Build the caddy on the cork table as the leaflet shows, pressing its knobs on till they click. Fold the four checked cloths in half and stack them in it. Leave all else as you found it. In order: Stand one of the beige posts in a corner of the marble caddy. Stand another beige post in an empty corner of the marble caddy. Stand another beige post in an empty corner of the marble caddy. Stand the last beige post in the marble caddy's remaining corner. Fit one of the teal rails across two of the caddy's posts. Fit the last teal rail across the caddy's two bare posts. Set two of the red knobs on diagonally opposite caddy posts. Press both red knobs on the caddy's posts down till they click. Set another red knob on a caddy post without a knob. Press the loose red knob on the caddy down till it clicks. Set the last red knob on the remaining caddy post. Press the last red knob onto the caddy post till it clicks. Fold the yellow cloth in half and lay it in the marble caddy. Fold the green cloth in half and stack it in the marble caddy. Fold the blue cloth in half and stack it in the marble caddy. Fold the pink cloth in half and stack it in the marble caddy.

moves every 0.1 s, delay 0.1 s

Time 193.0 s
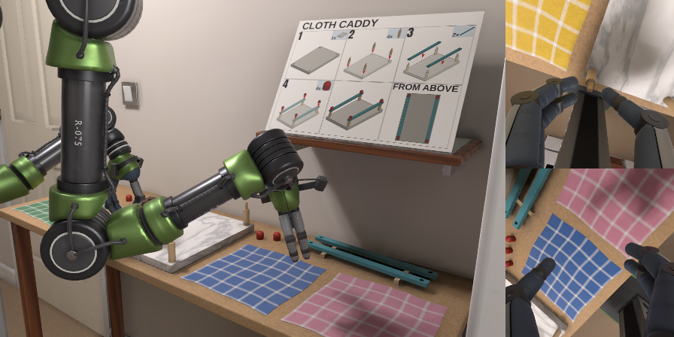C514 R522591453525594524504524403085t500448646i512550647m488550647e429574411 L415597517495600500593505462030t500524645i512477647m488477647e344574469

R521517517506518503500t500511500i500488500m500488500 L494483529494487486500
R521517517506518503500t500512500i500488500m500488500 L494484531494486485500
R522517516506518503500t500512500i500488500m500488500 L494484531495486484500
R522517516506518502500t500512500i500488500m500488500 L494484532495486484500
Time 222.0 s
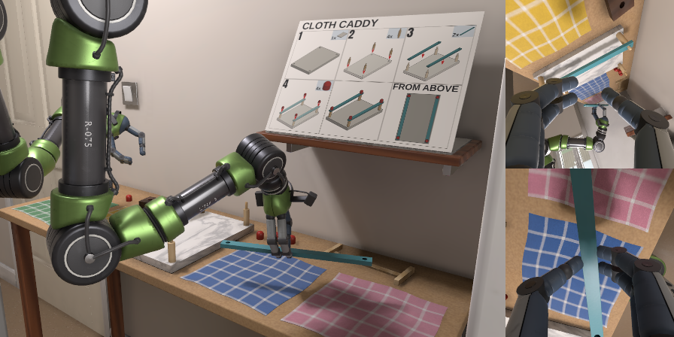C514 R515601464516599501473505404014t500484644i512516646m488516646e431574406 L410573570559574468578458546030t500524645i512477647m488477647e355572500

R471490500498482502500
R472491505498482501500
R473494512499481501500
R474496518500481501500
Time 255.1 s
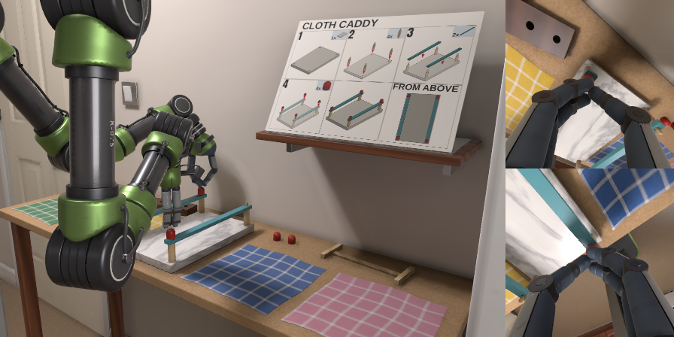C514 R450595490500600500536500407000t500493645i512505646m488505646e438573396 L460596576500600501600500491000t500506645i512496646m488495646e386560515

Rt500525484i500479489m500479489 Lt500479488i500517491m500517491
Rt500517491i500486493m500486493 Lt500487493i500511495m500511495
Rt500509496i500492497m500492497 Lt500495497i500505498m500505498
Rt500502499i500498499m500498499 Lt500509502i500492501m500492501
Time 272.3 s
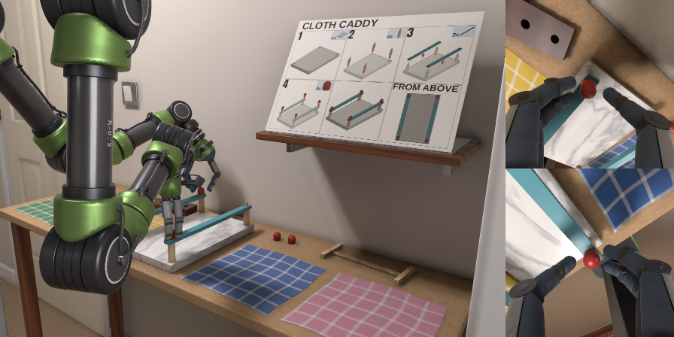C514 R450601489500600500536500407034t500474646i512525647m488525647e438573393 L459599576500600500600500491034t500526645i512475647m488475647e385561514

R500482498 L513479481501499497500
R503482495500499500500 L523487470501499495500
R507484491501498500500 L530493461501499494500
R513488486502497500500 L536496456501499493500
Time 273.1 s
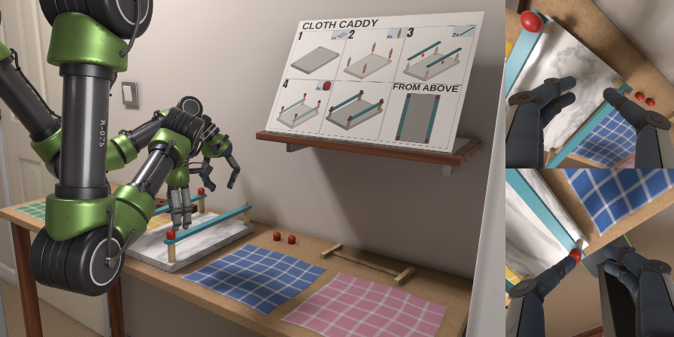C514 R457592483500600503541502409034t500474646i512525647m488525647e435572393 L478593554511599503599489494034t500526645i512475647m488475647e388564505

R529498472503493499500 L549507457501497493500
R530498472503492499500 L548513461501497494500
R530497472503492498500 L546520467500497496500
R530498472503493498500 L542528475499497499500
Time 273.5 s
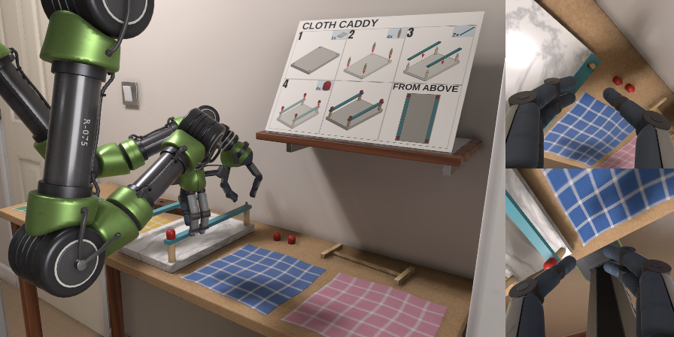C514 R467592474501600507549505413034t500474646i512525647m488525647e427571392 L495596541517598505598483497034t500526645i512475647m488475647e393563499

R530498472503493499500 L536533484499497502500
R528498474503493499500 L530533490499497503500
R526498475502494499500 L525530494499498504500
R523498478502495499500 L522524496500499504500
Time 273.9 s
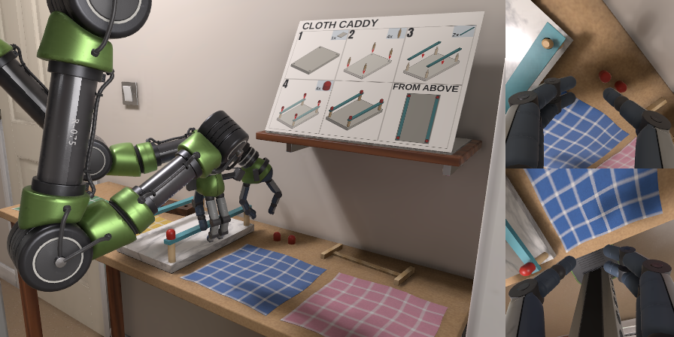C514 R477591465501599511556508417034t500474646i512525647m488525647e422571397 L507607535515599504599485501034t500526645i512475647m488475647e401559499

R521498480501495499500 L520519498500499505500
R516498484501496499500 L518514499500500505500
R510499490 L516511500500500504500
R504500495500499499500 L511507500501500503500
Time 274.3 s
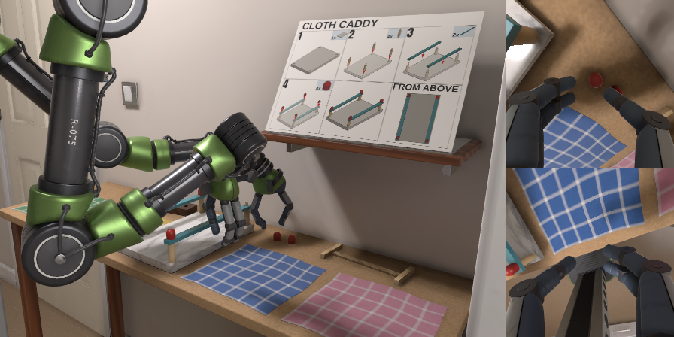C514 R484591459501599513560510421034t500474646i512525647m488525647e422572403 L514614535509600503600491501034t500526645i512475647m488475647e410551500

L505503500
hold
hold
hold
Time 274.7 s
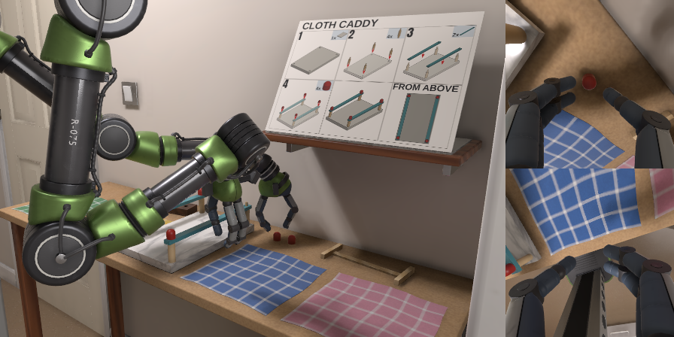C514 R485591458502599513561509421034t500474646i512525647m488525647e423572403 L517615535507600504600493502034t500526645i512475647m488475647e415547501

hold
hold
R499499500
hold
R498499500
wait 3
R499499500 L500503500
L500507500500500501500
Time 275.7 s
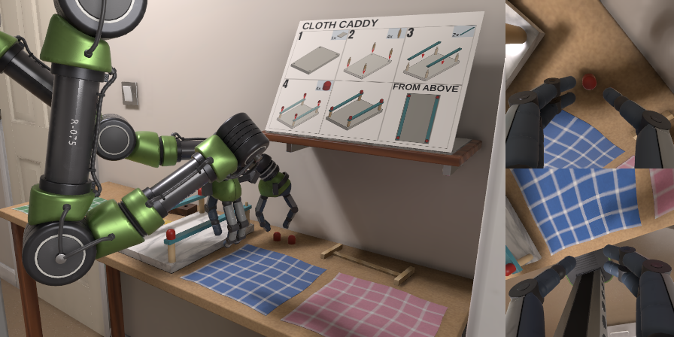C514 R484591458502599513560509421034t500474646i512525647m488525647e423572403 L516615535507600504600493502034t500526645i512475647m488475647e415547501

L501511500
L501511501500500502500
L501510501
L500509501
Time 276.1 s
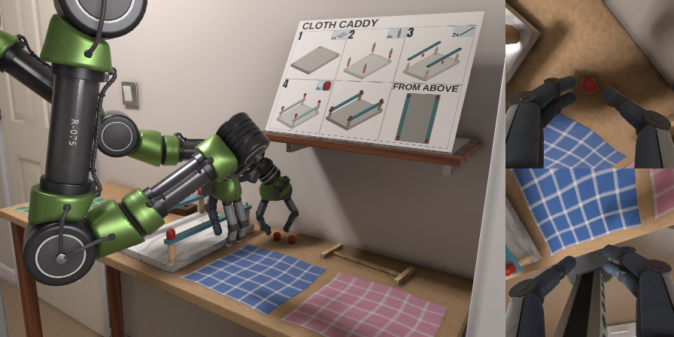C514 R484591458502599513560509421034t500474646i512525647m488525647e423572403 L517618535505600504600495501034t500526645i512475647m488475647e417545502

L500509500500500501500
L500507500
hold
hold
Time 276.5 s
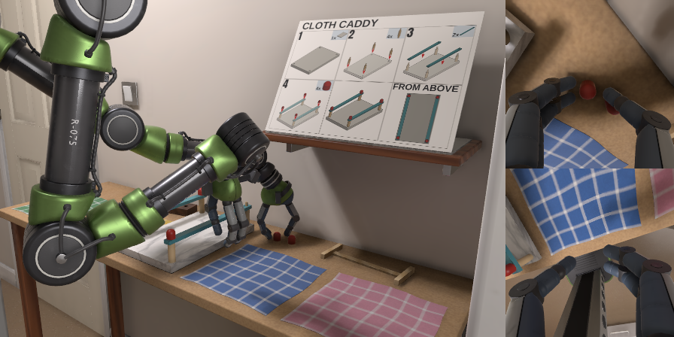C514 R484591458502599513560509421034t500474646i512525647m488525647e423572403 L518622535504600504600496502034t500526645i512475647m488475647e420541503

hold
hold
L498500500t500496501i500506500m500506500
hold
Lt500495500m500506499
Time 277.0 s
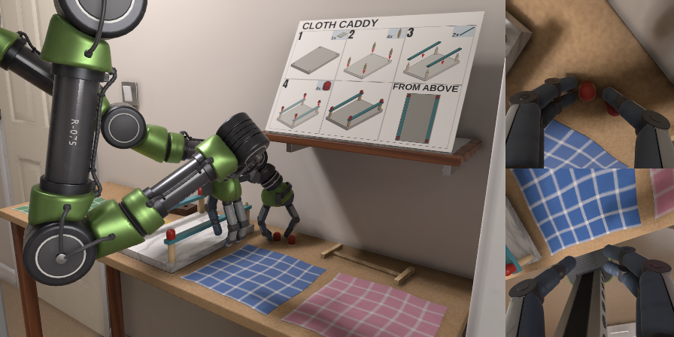C514 R484591458502599513560509421034t500474646i512525647m488525647e423572403 L518622535504600504600496502031t500524646i512477647m488477647e421540503

Lt500494500i500506500m500506500
Lt500494500i500506500m500506500
Lt500495500i500506500m500505500
Lt500494500i500506500m500506500
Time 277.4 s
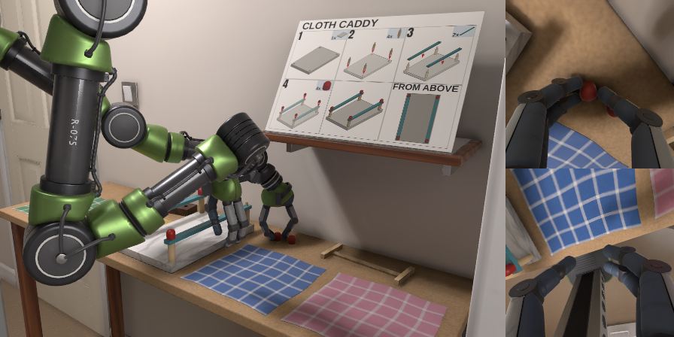C514 R484591458502599513560509421034t500474646i512525647m488525647e423572403 L518622535504600504600496502017t500518646i512484647m488484647e421540503

Lt500499500i500503500m500501500
Lt500491496i500506497m500507497
Lt500484492i500512494m500513494
Lt500478489i500516492m500517492
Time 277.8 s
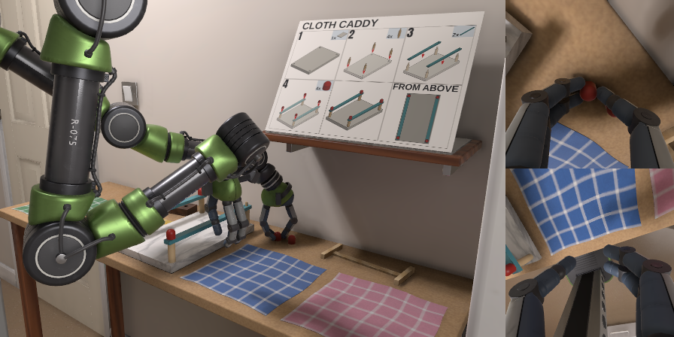C514 R484591458502599513560509421034t500474646i512525647m488525647e423572403 L518622535504600504600496502013t500516646i512486647m488485647e421540503

Lt500480490
Lt500481491m500517493
Li500514494
Lm500518492
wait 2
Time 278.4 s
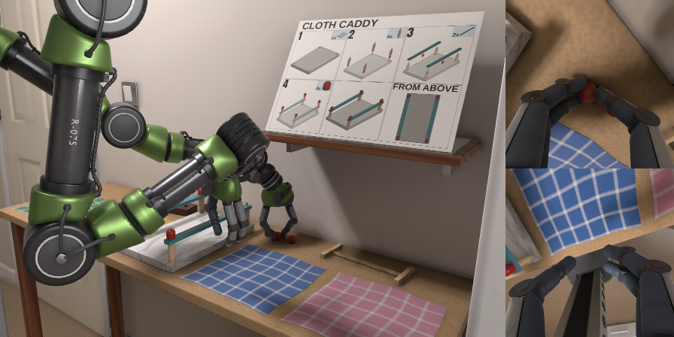C514 R484591458502599513560509421034t500474646i512525647m488525647e423572403 L518622535504600504600496502010t500514644i512488645m488485647e421540503

L498494499
L498490499
L496486499
L495483499
L490482499500500498500
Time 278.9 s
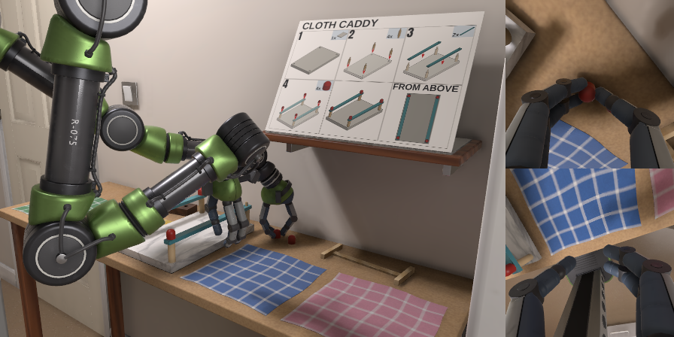C514 R484591458502599513560509421034t500474646i512525647m488525647e423572403 L517620535504600504600496502010t500514644i512488645m488485646e420542503

L485481499500500495500
L480480499499500493500
L477477499499501492500
L476471502500502494500
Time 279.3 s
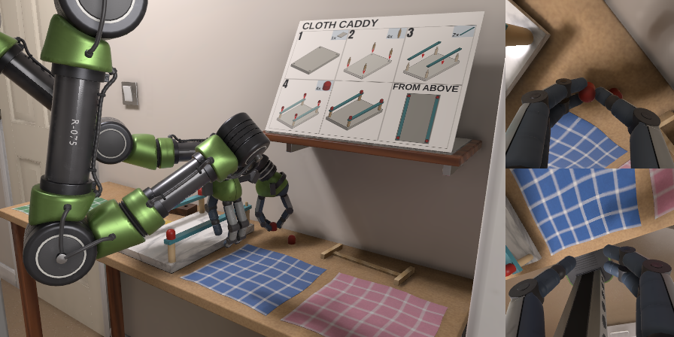C514 R485591458502599513560509421034t500474646i512525647m488525647e423572403 L514614535508600504600492502010t500514644i512488645m488485646e412550501

L476465505500503497500
L476459508501504499500
L476457510500505500500
L478463513500505503500
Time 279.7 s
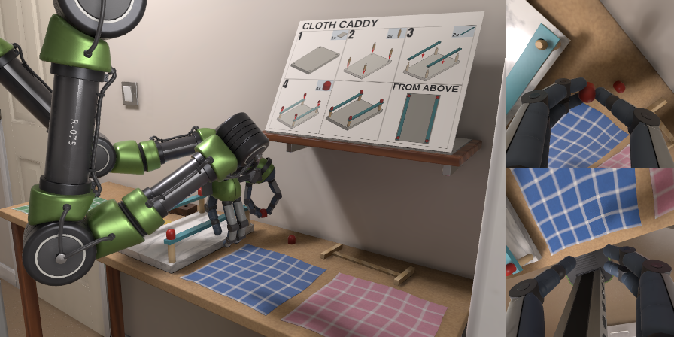C514 R484591458502599513560509421034t500474646i512525647m488525647e423572403 L506604536514599504599486499010t500514644i512488646m488485646e402558499

L480473517499505505500
L484484519498505508500
L487492520497504508500
L489497518497504508500
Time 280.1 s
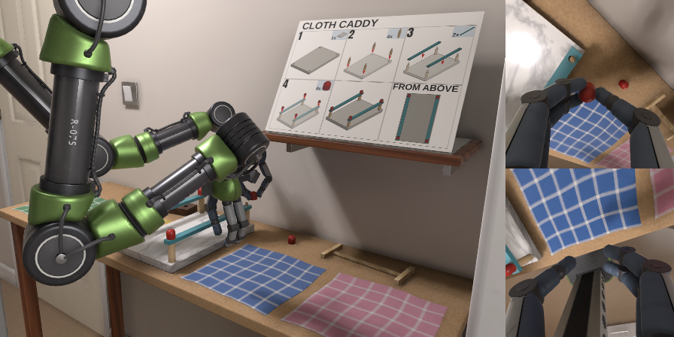C514 R484591458502599513560509421034t500474646i512525647m488525647e423572403 L500594541510599503599490493010t500514644i512488646m488485646e401557502

L490498516498503507500
L492498514498503507500
L493498511498502506500
hold
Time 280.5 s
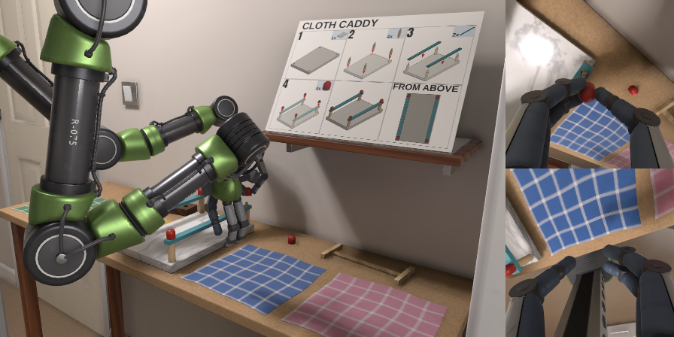C514 R484591459502599513560509421034t500474646i512525647m488525647e423572403 L497593547501600499599499489010t500514644i512488646m488485646e405554507

L497499504t500482492i500513495m500519491
L498499501
hold
hold
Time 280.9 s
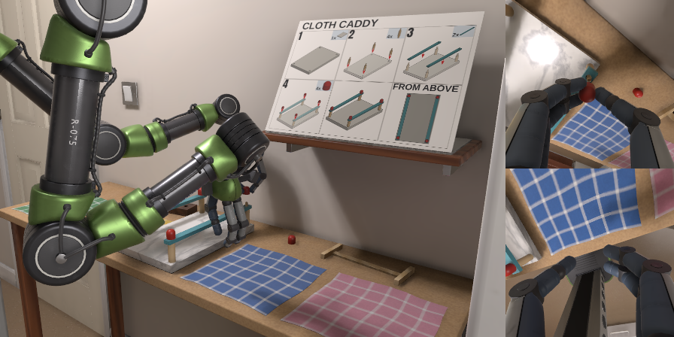C514 R484591458502599513560509421034t500474646i512525647m488525647e423572403 L496593549498600498599502488010t500514644i512487646m488486646e406552509

L500503500501500499500t500479490i500516493m500521490
L500507500502500498500t500477488i500518492m500523488
L500510500t500476488i500519492m500524488
L499511500
L499510500501501499500
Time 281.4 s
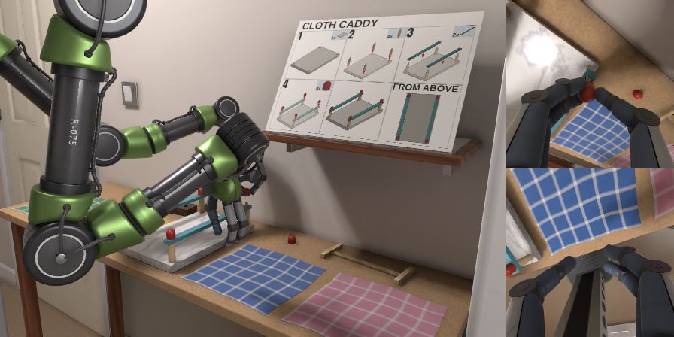C514 R484591458502599513560509421034t500474646i512525647m488525647e423572403 L496595549499600500599501488010t500514644i512488646m488486646e405553508

L499509500
L499506500
L499505500
L499504500
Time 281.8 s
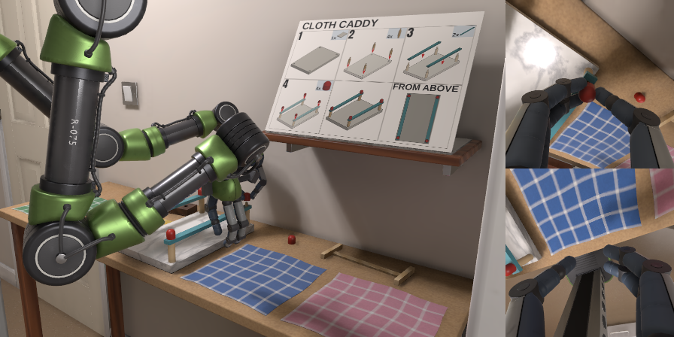C514 R484591458502599513560509421034t500474646i512525647m488525647e423572403 L496598549500600500599500487010t500514644i512488646m488486646e405553508

L499504499
L499504499
L499503499
L499503500
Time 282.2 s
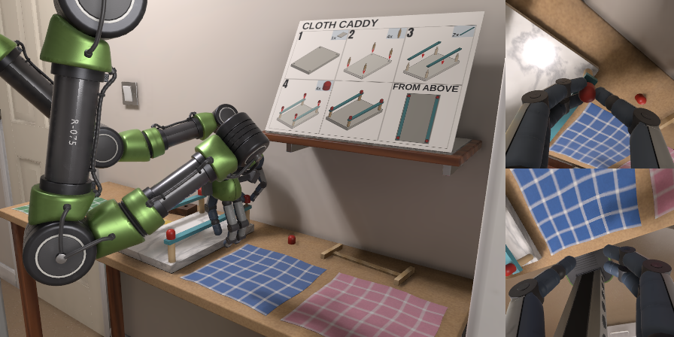C514 R484591458502599513560509421034t500474646i512525647m488525647e423572403 L496600549500600500599500487010t500514644i512488646m488486646e404553508

L499502500
hold
hold
hold
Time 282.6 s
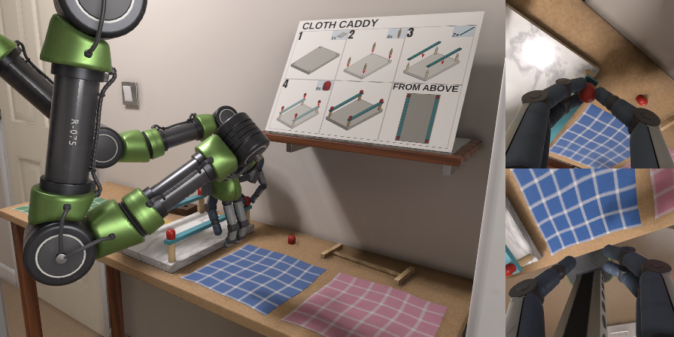C514 R484591458502599513560509421034t500474646i512525647m488525647e423572403 L496601549500600500599500487010t500514644i512488646m488486646e404553508

L499501499
L499502499
L498503499
L498504500
L499504500
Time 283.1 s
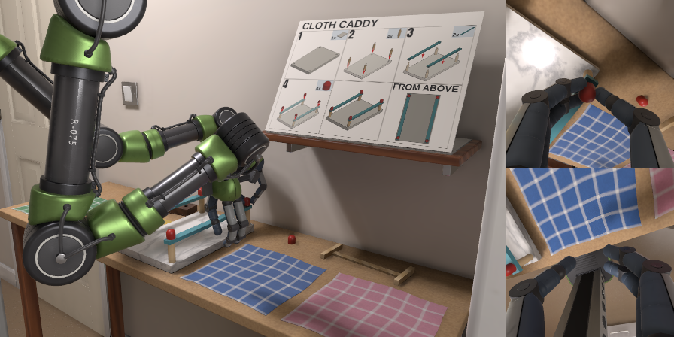C514 R484591458502599513560509421034t500474646i512525647m488525647e423572403 L496601549500600500599500487010t500514644i512488646m488486646e404554508

L499504500
L499504499
hold
hold
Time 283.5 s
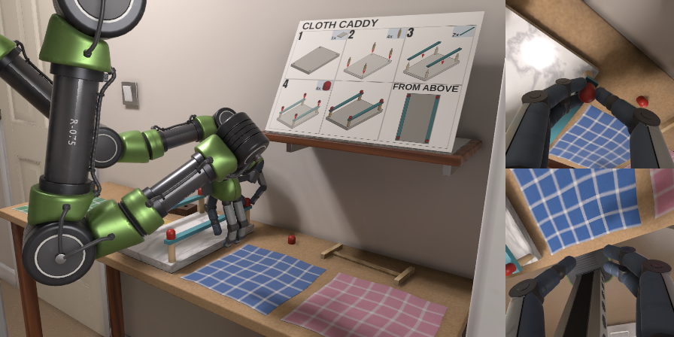C514 R484591458502599513560509421034t500474646i512525647m488525647e423572403 L496602549500600501599500487010t500514644i512488646m488486646e404553508

L498505500
L498506500
hold
L498507499
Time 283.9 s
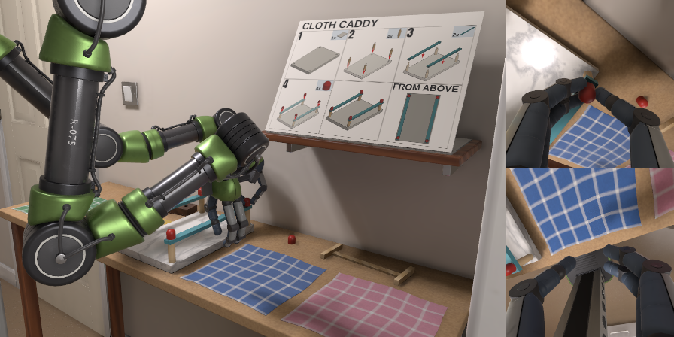C514 R484591458502599513560509421034t500474646i512525647m488525647e423572403 L496602550500600501599500487010t500513644i512488646m488486646e404553508

hold
hold
hold
L497502499
L497500499
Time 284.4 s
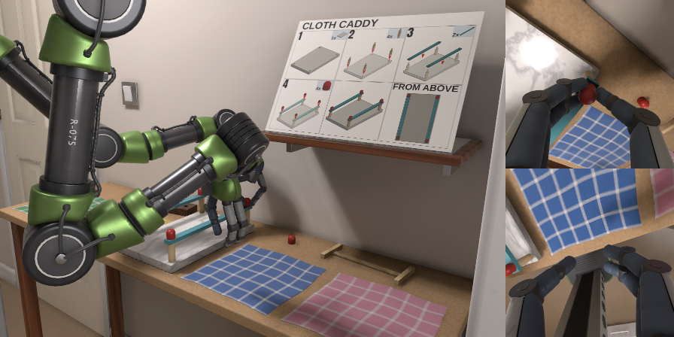C514 R484591458502599513560509421034t500474646i512525647m488525647e423572403 L496603549500600501599500487009t500513644i512489645m488487645e404553508

L497499499
L498497499
L498496499
L498496499
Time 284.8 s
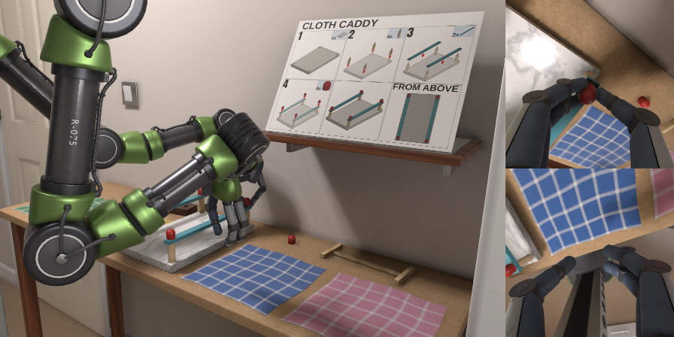C514 R484591459502599513560509421034t500474646i512525647m488525647e423572403 L496603549500600500599500487009t500513644i512489646m488487645e404554508

hold
hold
L499498499
hold
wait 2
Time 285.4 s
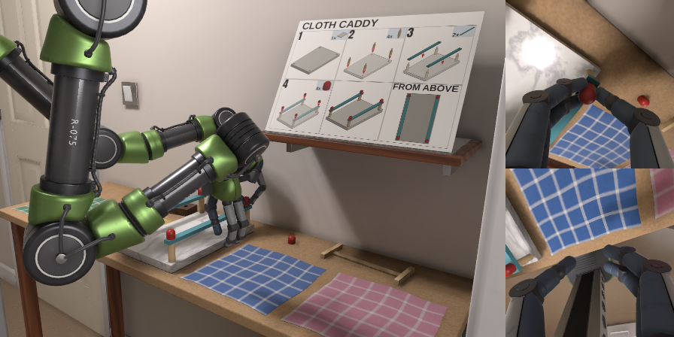C514 R484591458502599513560509421034t500474646i512525647m488525647e423572403 L496602549500600500599500487009t500513644i512489646m488487645e404554507

L499500500
L499501500
L499502500
L499502500
L499502500
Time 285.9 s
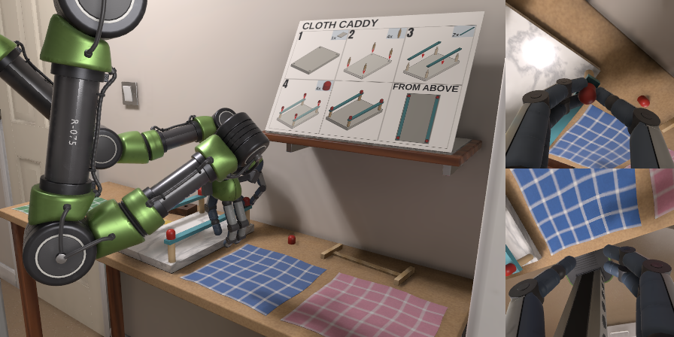C514 R484591458502599513560509421034t500474646i512525647m488525647e423572403 L496602549500600500599500487009t500513644i512489646m488487645e404554507

hold
hold
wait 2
Lt500482492i500513494m500518492
Lt500494498i500505499m500506498
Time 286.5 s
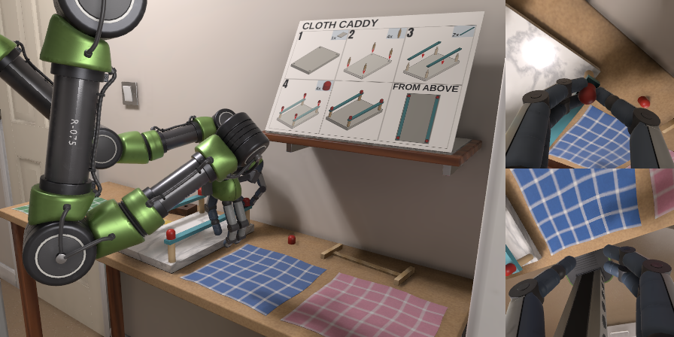C514 R484591458502599513560509421034t500474646i512525647m488525647e423572403 L496603549500600500599500487009t500513644i512489646m488487645e404554507

Lt500501500i500499500m500499500
Lt500502500i500498500m500498500
Lt500503500i500497500m500497500
Lt500503500i500496500m500497500
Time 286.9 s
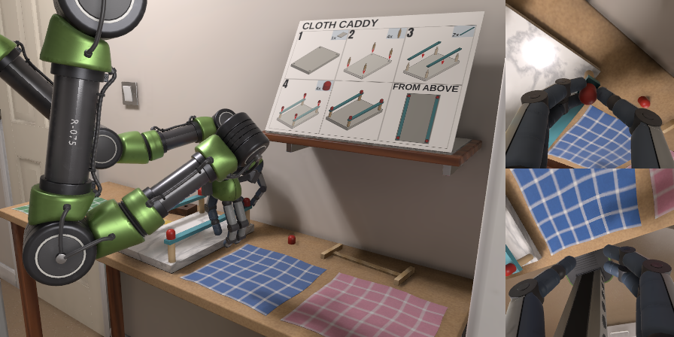C514 R484591458502599513560509421034t500474646i512525647m488525647e423572403 L496603549500600500599500487014t500516645i512487646m488485646e404554507

Lm500497500
Lm500497500
Lt500500499
Lm500498500
hold
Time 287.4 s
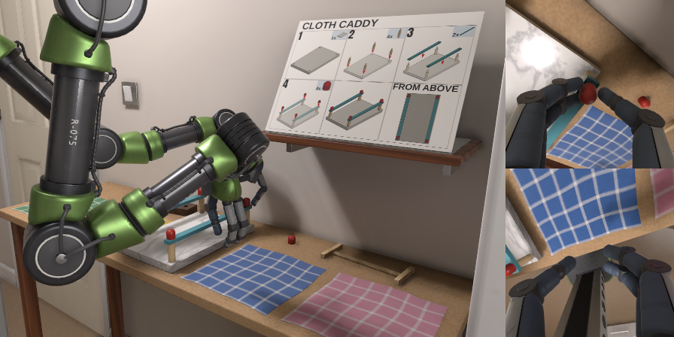C514 R484591458502599513560509421034t500474646i512525647m488525647e423572403 L496603549500600500599500487019t500519645i512484646m488482645e404554507

hold
Lm500501500
hold
hold
L498495499
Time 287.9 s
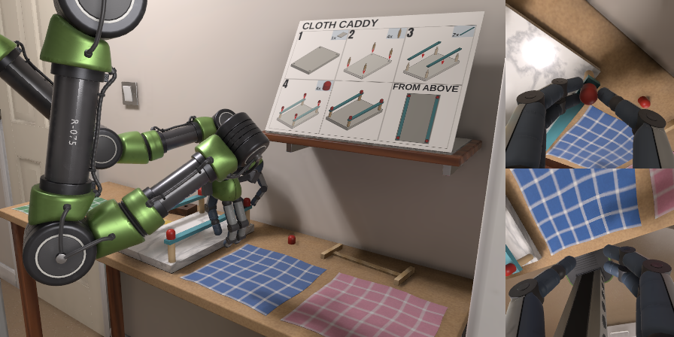C514 R484591458502599513560509421034t500474646i512525647m488525647e423572403 L496603549500600500599500487019t500518644i512483646m488482645e404554507

L498490499
L498487499t500501501i500498500m500499501
L498486499t500502501i500497500
L498486499m500499501
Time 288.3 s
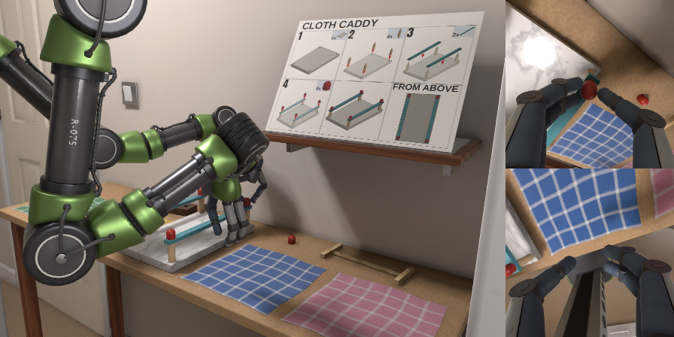C514 R484591458502599513560509421034t500474646i512525647m488525647e423572403 L495600549500600500599500488020t500519644i512483646m488481646e404554507

L498486499t500502501m500499501
Li500499500m500499500
L499494500m500499500
hold
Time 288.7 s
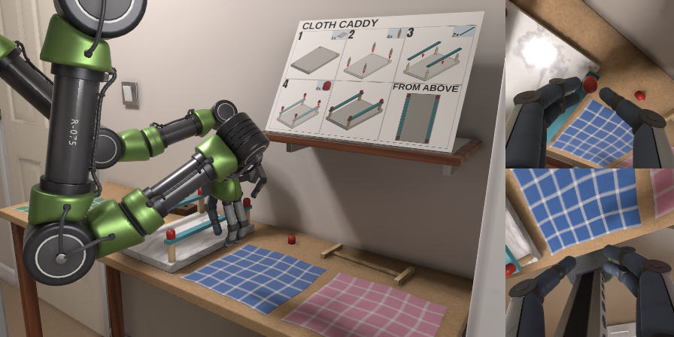C514 R484591458502599513560509421034t500474646i512525647m488525647e423572403 L495596549500600501599500487024t500521645i512481646m488480647e404554507

hold
hold
L499499499t500491500i500510500m500509500
Lt500488500i500509501m500510501
Li500510500m500510500
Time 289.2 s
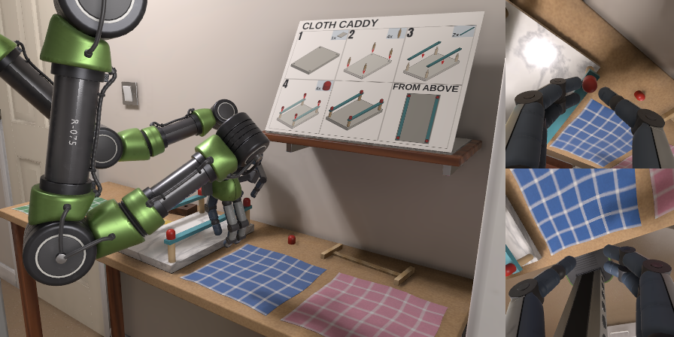C514 R484591458502599513560509421034t500474646i512525647m488525647e423572403 L495596549500600500599500487017t500517646i512484646m488483647e404554508

Li500506500m500507500
hold
hold
hold
hold
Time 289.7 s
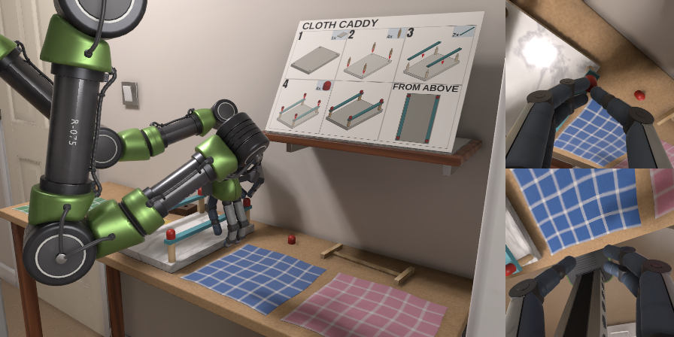C514 R484591458502599513560509421034t500474646i512525647m488525647e423572403 L495596549500600500599500487000t500509645i512492647m488492647e404554508

hold
L499501500
L499504500
L499506500
L499506500
L499505500
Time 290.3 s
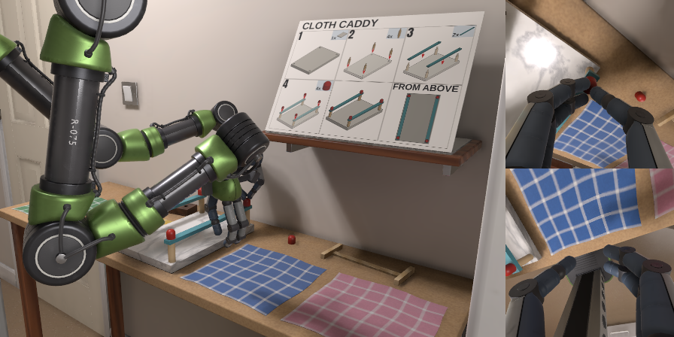C514 R484591458502599513560509421034t500474646i512525647m488525647e423572403 L495597549500600500599500487000t500509645i512492647m488492647e404554508

L499506500m500500499
L499507500
L499508500i500501500m500501499
L498509500t500500501m500502499
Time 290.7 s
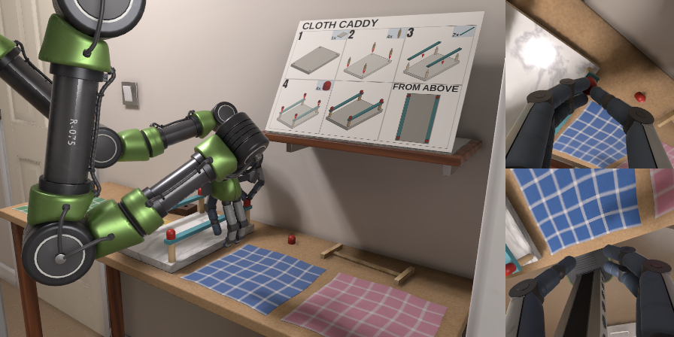C514 R484591458502599513560509421034t500474646i512525647m488525647e423572403 L496598549500600501599500487001t500509645i512491647m488491646e404553508

L498509499i500502500m500503499
Li500503500m500504500
hold
L497509499
